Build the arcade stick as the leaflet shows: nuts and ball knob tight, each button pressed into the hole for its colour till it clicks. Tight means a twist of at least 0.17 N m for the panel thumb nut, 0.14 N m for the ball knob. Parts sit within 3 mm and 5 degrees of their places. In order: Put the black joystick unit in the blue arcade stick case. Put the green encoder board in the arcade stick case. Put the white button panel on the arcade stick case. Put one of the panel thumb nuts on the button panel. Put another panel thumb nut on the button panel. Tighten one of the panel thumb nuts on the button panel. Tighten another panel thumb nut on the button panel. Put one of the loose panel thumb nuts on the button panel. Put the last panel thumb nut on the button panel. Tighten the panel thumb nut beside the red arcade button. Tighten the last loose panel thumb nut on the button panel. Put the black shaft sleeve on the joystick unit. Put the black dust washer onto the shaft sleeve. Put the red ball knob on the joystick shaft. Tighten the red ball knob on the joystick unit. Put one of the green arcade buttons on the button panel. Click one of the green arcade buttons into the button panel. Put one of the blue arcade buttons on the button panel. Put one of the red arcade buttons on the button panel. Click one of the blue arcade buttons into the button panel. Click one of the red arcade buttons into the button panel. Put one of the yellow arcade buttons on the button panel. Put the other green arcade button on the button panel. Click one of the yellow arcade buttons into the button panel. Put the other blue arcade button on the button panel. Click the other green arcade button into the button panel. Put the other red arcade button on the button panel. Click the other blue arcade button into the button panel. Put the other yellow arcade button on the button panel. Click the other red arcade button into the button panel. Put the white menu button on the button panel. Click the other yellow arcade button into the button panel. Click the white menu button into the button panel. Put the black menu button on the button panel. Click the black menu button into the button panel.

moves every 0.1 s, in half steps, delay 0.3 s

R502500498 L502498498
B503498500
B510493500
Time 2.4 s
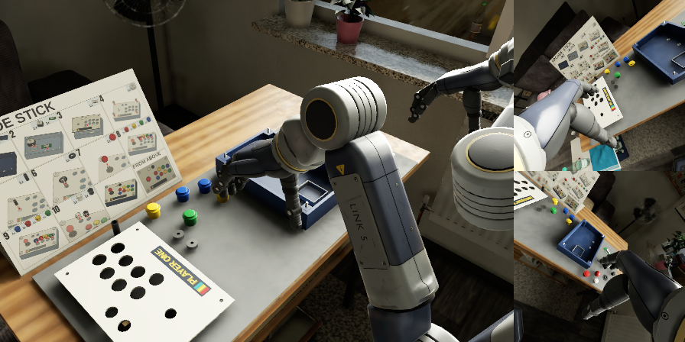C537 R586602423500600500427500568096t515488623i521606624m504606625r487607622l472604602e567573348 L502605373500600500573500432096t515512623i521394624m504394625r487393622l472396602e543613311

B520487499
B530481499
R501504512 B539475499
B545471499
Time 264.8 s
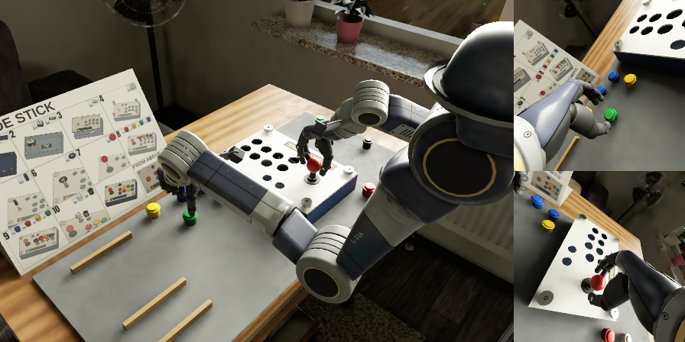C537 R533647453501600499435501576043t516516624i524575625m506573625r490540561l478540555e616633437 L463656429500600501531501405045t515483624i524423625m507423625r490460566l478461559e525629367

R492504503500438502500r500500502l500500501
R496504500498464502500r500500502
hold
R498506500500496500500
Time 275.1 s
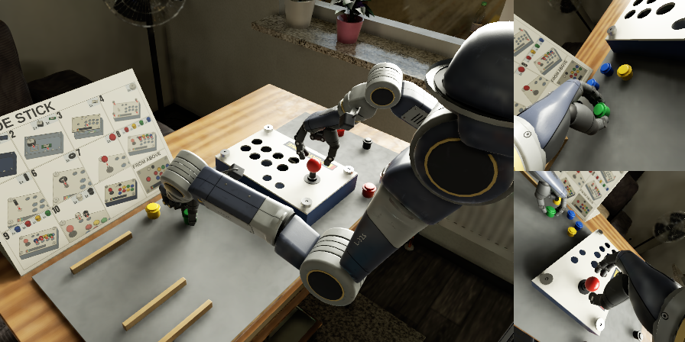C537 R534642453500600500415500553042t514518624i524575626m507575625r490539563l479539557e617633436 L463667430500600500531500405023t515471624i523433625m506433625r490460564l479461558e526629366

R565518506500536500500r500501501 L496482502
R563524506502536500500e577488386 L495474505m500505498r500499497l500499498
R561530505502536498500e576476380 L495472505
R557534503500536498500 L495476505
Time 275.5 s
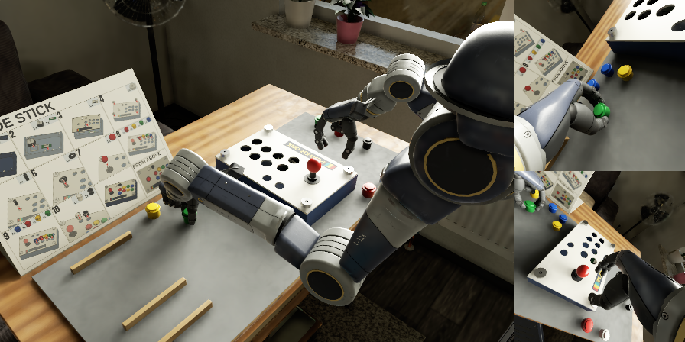C537 R546636453500600500430500571045t514517624i523577626m506577625r490539565l478539560e621634430 L463666430500600500531500405023t515471624i523434625m506433625r490460560l479461554e526629366

R553542504500536498500 L495488505r499499499l500499499
R547548504500536500500
R532548502500532500500 L497504504
R518544502500524498500 Lr500499499l500499499
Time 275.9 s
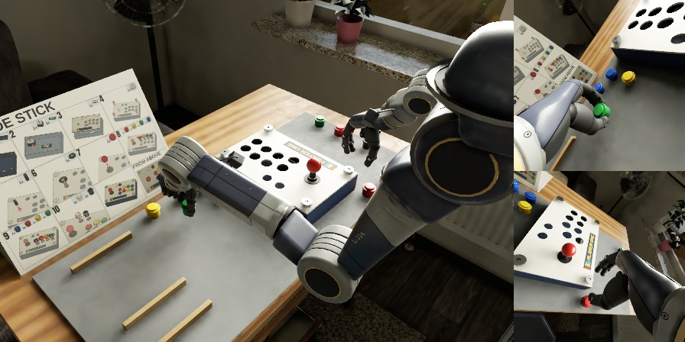C537 R561642454500600500453500588045t514517624i523577626m506577625r490540566l478539560e632632412 L463659430500600500531500405023t515471624i523434625m506433625r490459557l479460552e525628367

R506538501500514498500
R498532500500506500500
R494522499
R494514501
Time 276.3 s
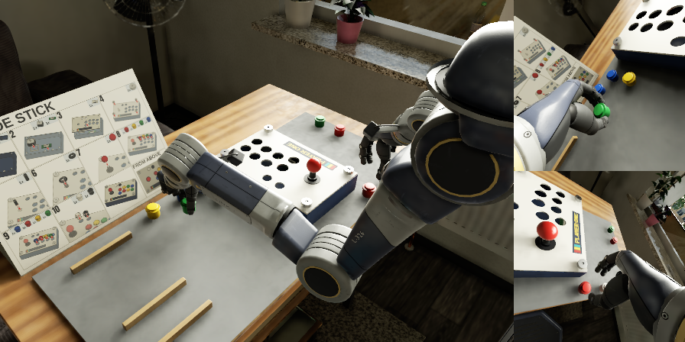C537 R569650455500600500473500596045t514517624i523577626m506577625r490540566l478539560e638627401 L463658430500600500531500405023t515471624i523434625m506433625r490458557l478459552e524628367

R494508501
hold
hold
L511498525
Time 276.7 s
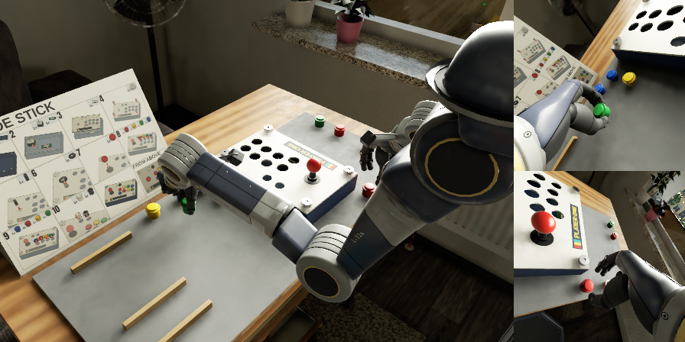C537 R570655455500600500478500597045t514517624i523577626m506577625r490540566l478539560e639626399 L463658430500600500531500405023t515471624i523434625m506433625r490458556l478458551e524628367

L530490547
L544484565
L553482576500502500500
L558480584
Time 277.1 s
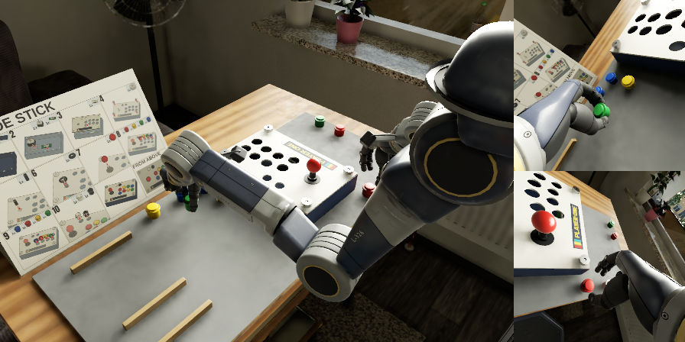C537 R570656455500600500478500597045t514517624i523577626m506577625r490540566l478539560e640626399 L465657433500600500531500405023t515471624i523434625m506433625r490458556l478458551e525628367

L560482583500502500500
L560482583500504500500
L558484584
L558486584500502500500
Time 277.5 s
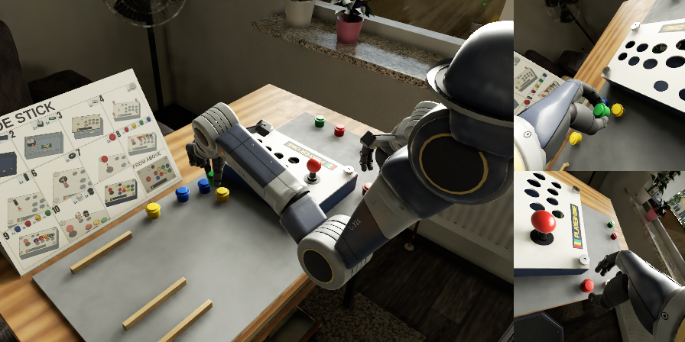C537 R570656455500600500478500597045t514517624i523577626m506577625r490540566l478539560e640626399 L476652447500600500530500405023t515471624i523434625m506433625r490458556l478458551e525627372

L558488582500502500500
L551494572
L537502558500502500500
L520514536
